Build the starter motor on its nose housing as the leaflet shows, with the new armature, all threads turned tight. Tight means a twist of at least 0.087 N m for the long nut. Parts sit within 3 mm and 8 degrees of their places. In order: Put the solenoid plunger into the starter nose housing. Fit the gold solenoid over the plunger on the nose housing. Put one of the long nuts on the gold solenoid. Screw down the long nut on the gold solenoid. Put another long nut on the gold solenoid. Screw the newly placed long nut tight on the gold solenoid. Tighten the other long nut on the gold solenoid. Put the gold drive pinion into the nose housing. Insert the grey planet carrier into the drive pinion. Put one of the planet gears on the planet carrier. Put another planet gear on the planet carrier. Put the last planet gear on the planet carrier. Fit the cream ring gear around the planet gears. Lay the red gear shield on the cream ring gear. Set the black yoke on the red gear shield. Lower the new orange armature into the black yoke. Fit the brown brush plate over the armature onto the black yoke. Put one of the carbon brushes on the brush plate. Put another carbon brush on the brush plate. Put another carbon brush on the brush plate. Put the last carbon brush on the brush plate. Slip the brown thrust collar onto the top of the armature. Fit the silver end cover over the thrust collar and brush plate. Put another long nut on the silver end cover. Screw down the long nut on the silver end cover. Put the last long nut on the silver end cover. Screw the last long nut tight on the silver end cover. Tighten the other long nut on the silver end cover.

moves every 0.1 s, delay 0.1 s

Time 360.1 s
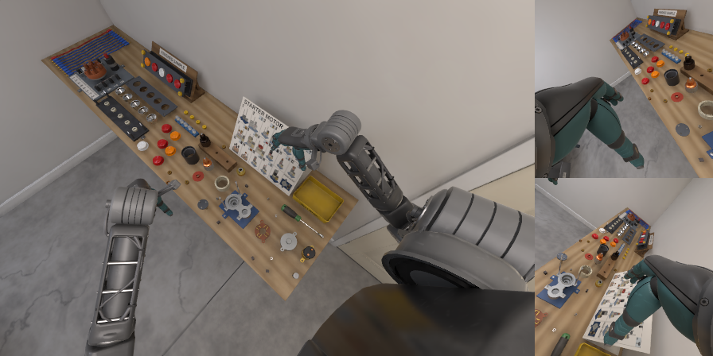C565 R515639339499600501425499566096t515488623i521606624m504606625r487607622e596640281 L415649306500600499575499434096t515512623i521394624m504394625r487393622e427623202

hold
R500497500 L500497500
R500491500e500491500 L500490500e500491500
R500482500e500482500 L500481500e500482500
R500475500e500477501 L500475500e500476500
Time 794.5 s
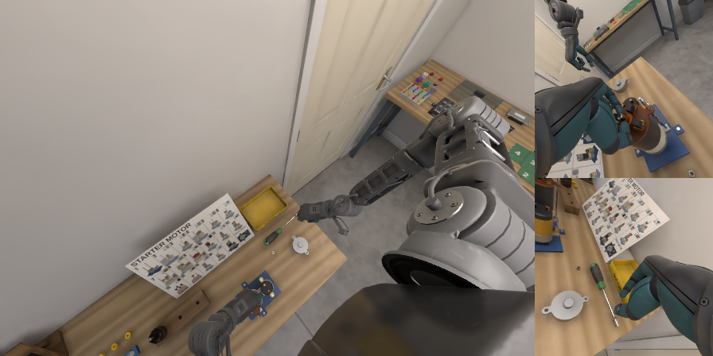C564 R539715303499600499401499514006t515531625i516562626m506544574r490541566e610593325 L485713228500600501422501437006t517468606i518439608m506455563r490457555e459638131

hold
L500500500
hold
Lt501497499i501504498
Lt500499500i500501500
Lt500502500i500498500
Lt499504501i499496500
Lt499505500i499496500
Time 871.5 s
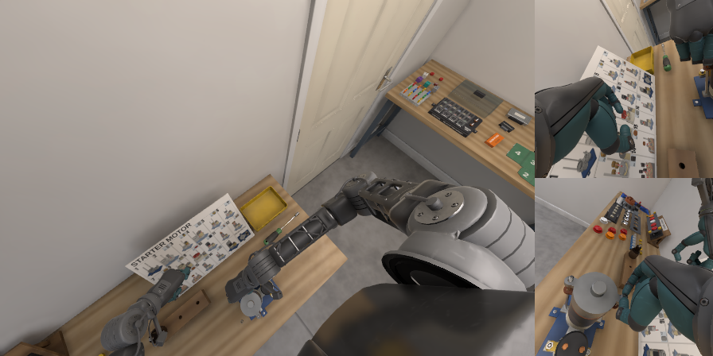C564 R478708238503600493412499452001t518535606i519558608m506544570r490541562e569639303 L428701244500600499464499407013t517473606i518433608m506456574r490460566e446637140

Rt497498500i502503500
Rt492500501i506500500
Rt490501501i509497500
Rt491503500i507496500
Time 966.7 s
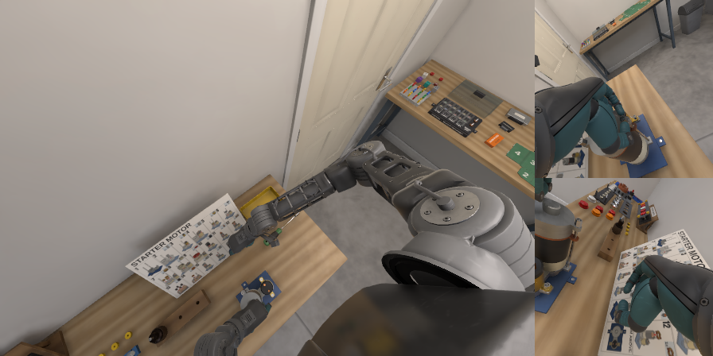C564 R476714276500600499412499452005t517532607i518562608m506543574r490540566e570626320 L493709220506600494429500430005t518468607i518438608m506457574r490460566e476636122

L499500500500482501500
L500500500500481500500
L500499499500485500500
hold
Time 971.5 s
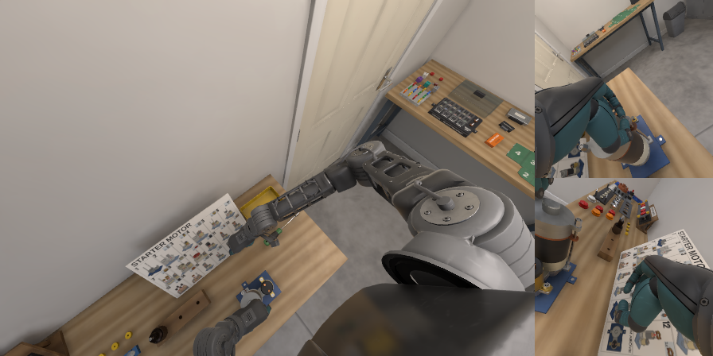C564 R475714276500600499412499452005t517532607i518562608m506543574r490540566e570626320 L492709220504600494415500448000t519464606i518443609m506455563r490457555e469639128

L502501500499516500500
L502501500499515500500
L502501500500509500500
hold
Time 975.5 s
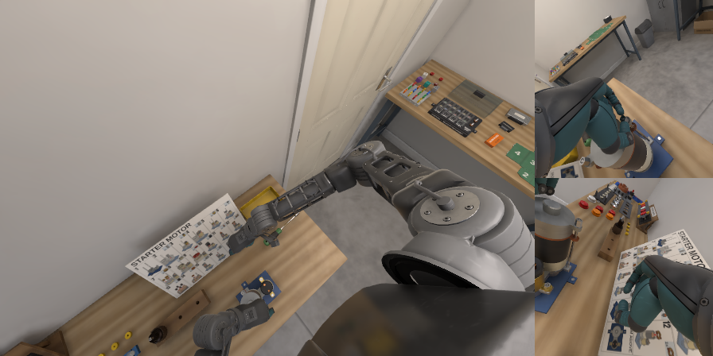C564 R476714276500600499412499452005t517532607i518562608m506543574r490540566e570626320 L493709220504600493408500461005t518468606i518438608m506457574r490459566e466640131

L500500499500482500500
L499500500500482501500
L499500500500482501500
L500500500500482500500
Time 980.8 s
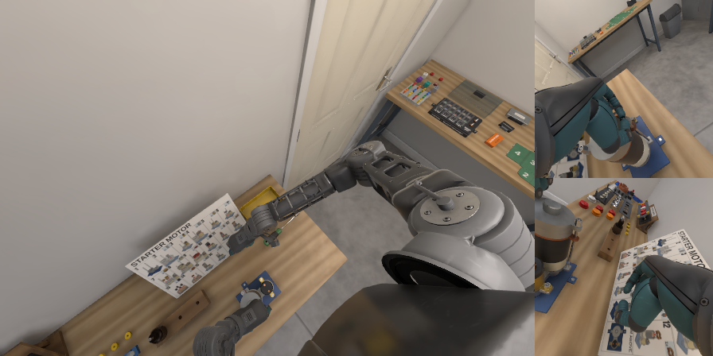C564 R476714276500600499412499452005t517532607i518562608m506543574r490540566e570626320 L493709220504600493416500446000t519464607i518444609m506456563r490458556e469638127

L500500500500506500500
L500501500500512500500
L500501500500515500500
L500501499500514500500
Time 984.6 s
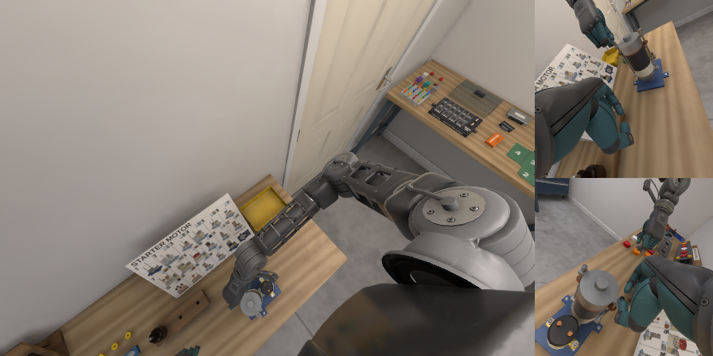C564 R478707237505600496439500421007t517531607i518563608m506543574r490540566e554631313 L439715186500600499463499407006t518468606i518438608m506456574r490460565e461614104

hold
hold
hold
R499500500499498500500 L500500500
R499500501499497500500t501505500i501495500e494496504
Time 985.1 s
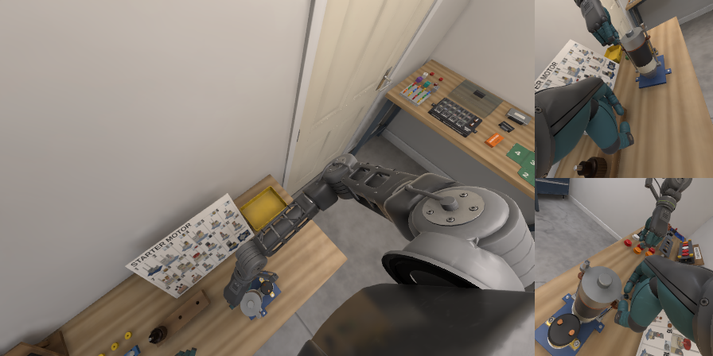C564 R478708237505600496439500421007t517531607i518563608m506543574r490540566e554631313 L438715186500600499464499407006t518468606i518438608m506456574r490460565e462613103

Re495496504
Rt500504500i501495500
Ri500495500
Rt500501498i500496498
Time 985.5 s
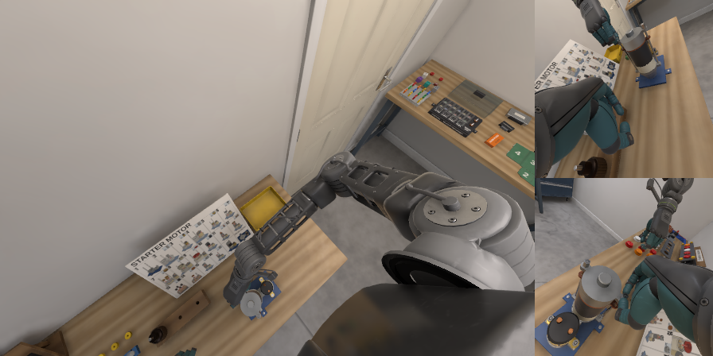C564 R478708237505600495441499419000t517536607i518558609m506543574r490540566e553630314 L437715186500600499464499407006t518468606i518438608m506456574r490460565e462613103

Rt502511493i503488492m500500497r500500497
Rt503519486i505481485
Rt503521486i502480484m500500497r500500497
Rt504522485i499478484m500500497r500500497
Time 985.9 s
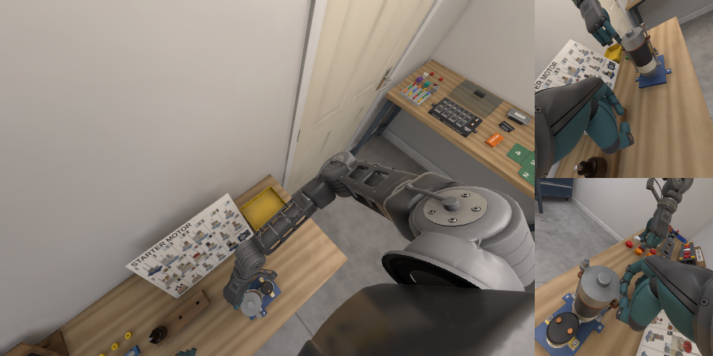C564 R478708237506600495441499419000t516537605i520557608m506543571r490540563e553630314 L438715186500600499464499407006t518468606i518438608m506456574r490460565e462613103

Ri504477483m500500497
Rm500500497r500500497
Rm500500497r500501497
hold
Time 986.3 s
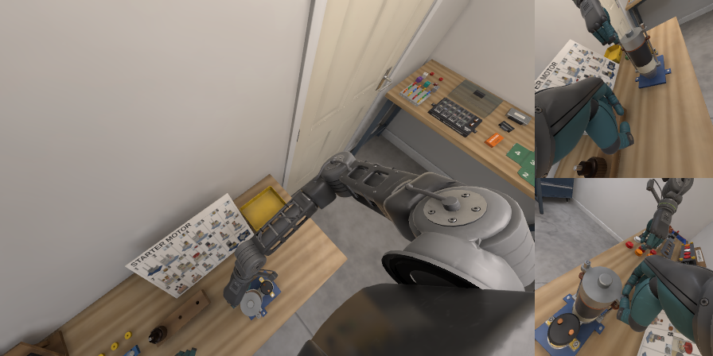C564 R478708237505600495441499419000t517536606i519557609m506543567r490541559e553630314 L438715186500600499464499407006t518468606i518438608m506456574r490460565e461613103

R499500501501501500500t505523484m500500497r500501497
R499500501501507500500
R500500501500513500500
R500500501500516500500m500501498r500501499
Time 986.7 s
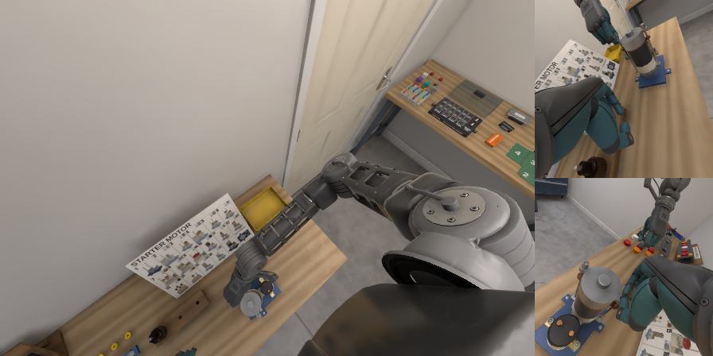C564 R478708237505600495434499425000t517536606i519557609m506543564r490542556e556632313 L438715186500600499464499407006t518468606i518438608m506456574r490460565e461613103

R500500501500517500500
R500500501500517500500
R500500501500516500500
R500500501500510500500
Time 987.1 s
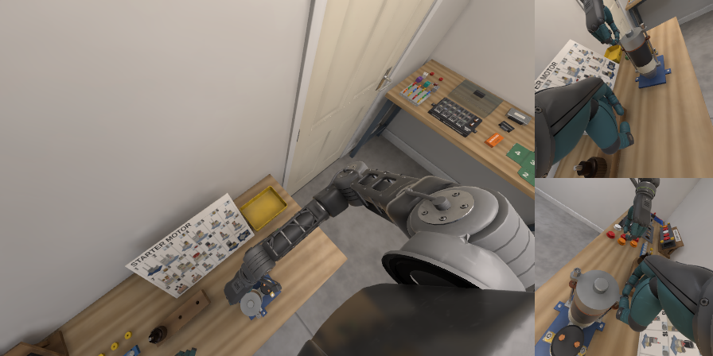C564 R478708237504600493418499443000t517536606i519557609m506544563r490543556e564636308 L438715186500600499464499407006t518468606i518438608m506456574r490460565e461613103

hold
hold
hold
R500500501500506500500
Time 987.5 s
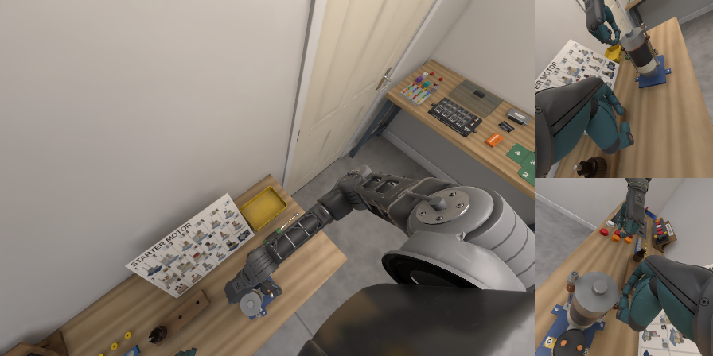C564 R478708237503600493416499446000t517536606i519557609m506544563r490543556e566637307 L438715186500600499464499407006t518468606i518438608m506456574r490460565e461613103

R500500501500512500500
R501500501500515500500
R501500501501515500500
R501500501501515500500
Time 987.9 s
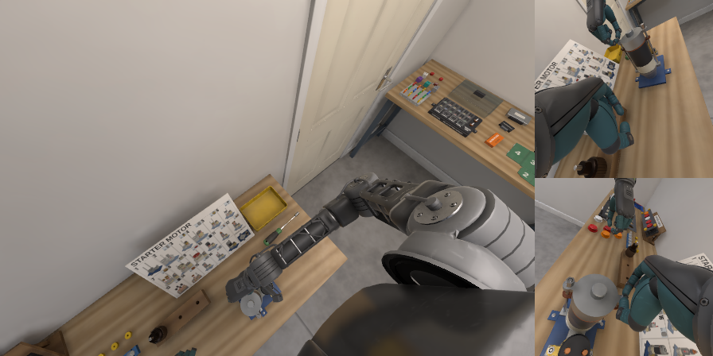C564 R478708238502600493407499463000t517536606i519557609m506544563r490543556e572640300 L437715186500600499464499407006t518468606i518438608m506456574r490460565e461613103

R500500501500514500500
R500500501500509500500
hold
hold
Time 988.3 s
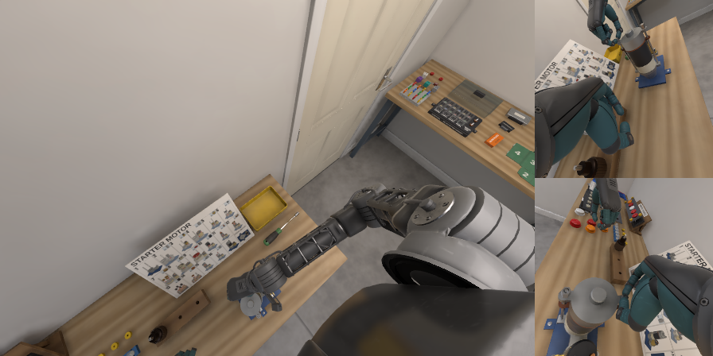C564 R478708238501600493403499476000t517536606i519557609m506544563r490543556e576642295 L437715186500600499464499407006t518468606i518438608m506456574r490460565e461613103

R500500501500506499500
R501500501500513499500
R501500501500516500500
R501500501500516500500
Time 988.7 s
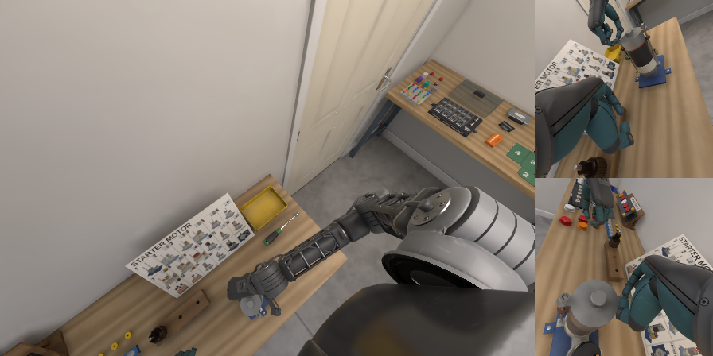C564 R478708238500600493401499490000t517536606i519557609m506544563r490543556e580644289 L437715186500600499464499407006t518468606i518438608m506456574r490460565e461613103

R501500501500515500500
R501500501500514500500
R501500501500509500500
hold
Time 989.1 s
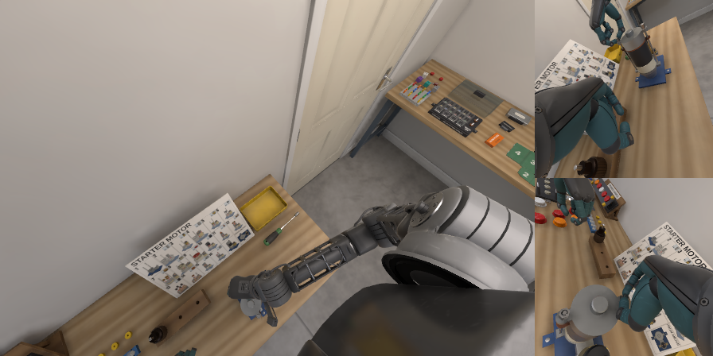C564 R478708238498600493400499509000t517536606i519557609m506544563r490543556e583645281 L437715186500600499464499407006t518468606i518438608m506456574r490460565e461613103

hold
hold
hold
hold
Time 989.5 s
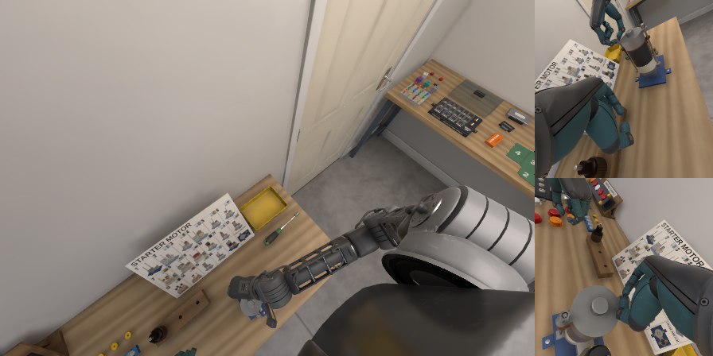C564 R478708238498600493400499509000t517536606i519557609m506544563r490543556e583646281 L437715186500600499464499407006t518468606i518438608m506456574r490460565e462613103

hold
R500500501 L500500501
Rt503515492i503485490
Rt500503499i500497499
Rt500498500i500502500
Rt500496500i500504500
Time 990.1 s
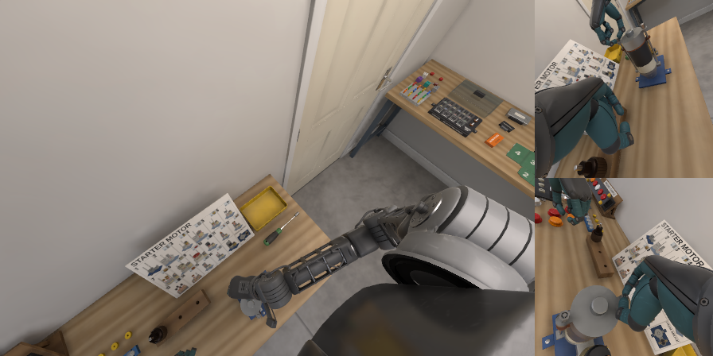C564 R478708238498600493400499509000t518536607i518557609m506544563r490543556e583646281 L437715186500600499464499407006t518468606i518438608m506456574r490460565e461614103

Rt500495500i500505500
hold
Rt500499500m500499505r500499504
Rt500501500i500501499m500498507r500498506
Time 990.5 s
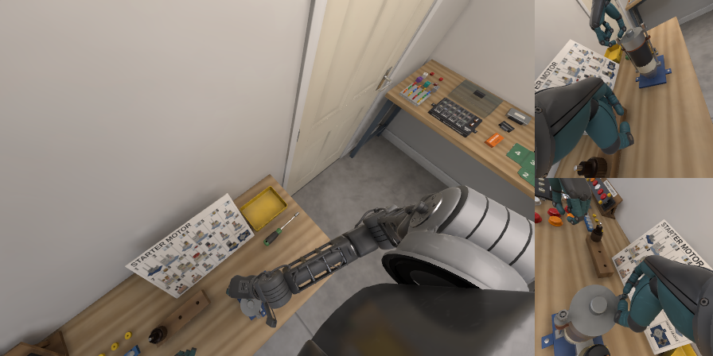C564 R478708238499600493400499509007t518531607i518562609m506544563r490542556e583646281 L437715186500600499464499407006t518468606i518438608m506456574r490460565e461614103

Rm500499508r500498507
Rm500500506r500499505
Rm500501504r500500504
hold
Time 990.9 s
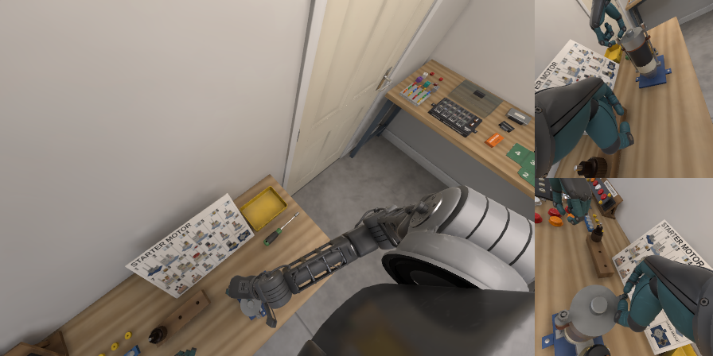C564 R478708238499600493400499509006t518532607i518562608m506543572r490540564e583645281 L437715186500600499464499407006t518468606i518438608m506456574r490460565e461614103

hold
R500500500500493500500m500500501
R500500499500485500500
R499500500500482500500
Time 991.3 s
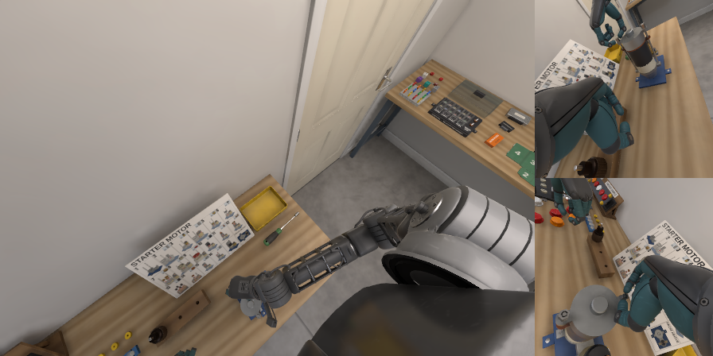C564 R478708238499600493400499502006t518532607i518563608m506543574r490540566e582645285 L437715186500600499464499407006t518468606i518438608m506456574r490460565e461614103

R499501500500481500500
R500501500500481500500
R500500500500481500500
R500500499499482499500
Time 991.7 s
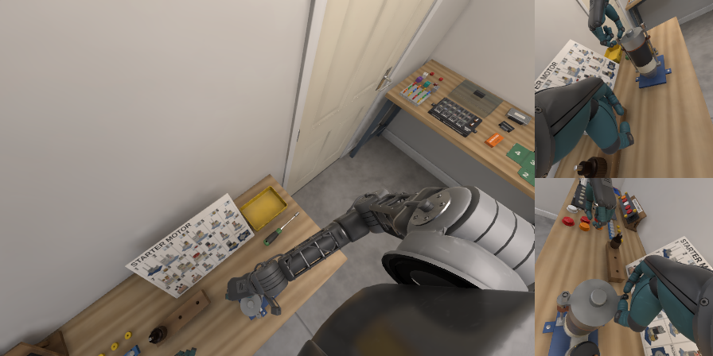C564 R478708238501600493403499475006t518532607i518563608m506543574r490540566e576642296 L437715186500600499464499407006t518468606i518438608m506456574r490460565e461614103

R499500500499482499500
R499500500500481500500
R500500500500481500500
R500500499499482500500
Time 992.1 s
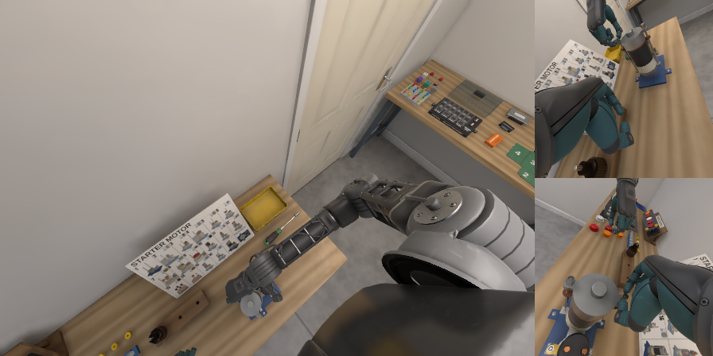C564 R478708237503600494413499450006t518532607i518563608m506543574r490540566e567638305 L437715186500600499464499407006t518468606i518438608m506456574r490460565e461614103

R499499500500482500500
R499500499500481500500
R499500499500481499500
R500500500499482499500e473486514
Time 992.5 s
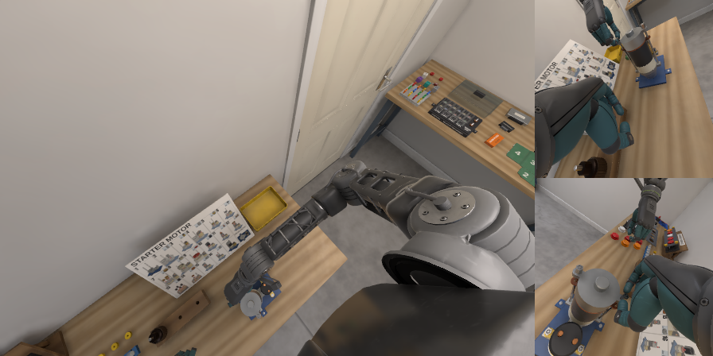C564 R478708237504600495430499429006t518532607i518563608m506543574r490540566e557633312 L437715186500600499464499407006t518468606i518438608m506456574r490460565e461614103

R500499500499483500500
R500499500500489500500
R500500499
hold
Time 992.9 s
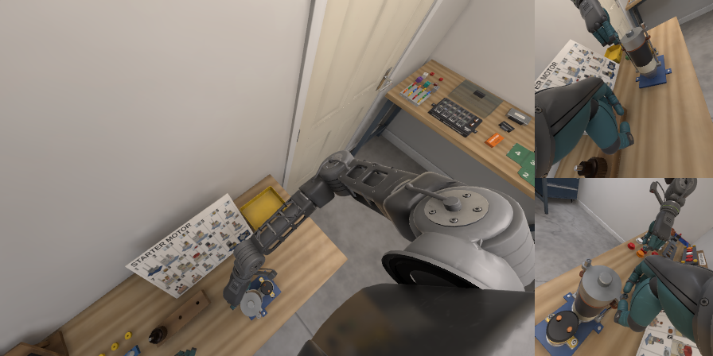C564 R478708237505600496445499416006t518532607i518563608m506543574r490540566e551630315 L437715186500600499464499407006t518468606i518438608m506456574r490460565e461614103

hold
R500500500500501500500
R500500500500502500500t500505500i500495500
hold
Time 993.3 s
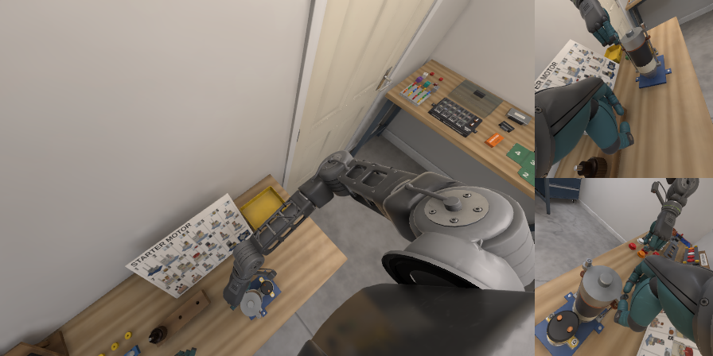C564 R478708237506600496444500417004t518533607i518561608m506543574r490540566e551630314 L437715186500600499464499407006t518468606i518438608m506456574r490460565e461614103

Ri500495500
R500500500t500497500i501495500
Rt500502497i501496497m500500499
Rt501512492i502488492m500500497r500500498
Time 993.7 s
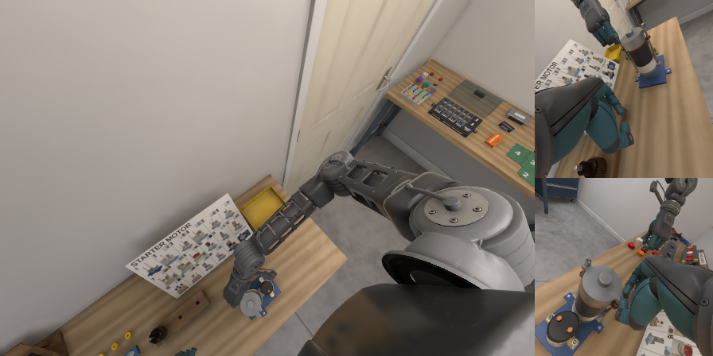C564 R478708237505600496444499417000t518535606i519557608m506543574r490540566e551630314 L437715186500600499464499407006t518468606i518438608m506456574r490460565e461614103

Rt503521487i504481486r500500497
Rt503521486i505480484m500500497r500500497
Rt503523485i505478484m500500497r500500497
Rm500500497r500500497
Rm500500497r500500497
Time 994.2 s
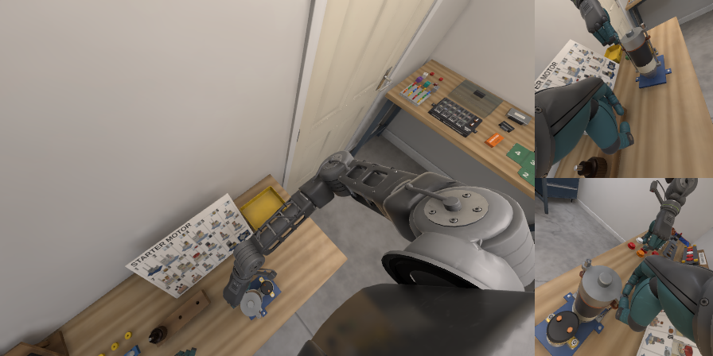C564 R478708237505600496444499417000t518536606i519557608m507543570r490540561e551630314 L437715186500600499464499407006t518468606i518438608m506456574r490460565e461614103

Ri505477482m500500497r500501497
hold
R501501500500501500500m500500497r500501498
R501500501500507500500
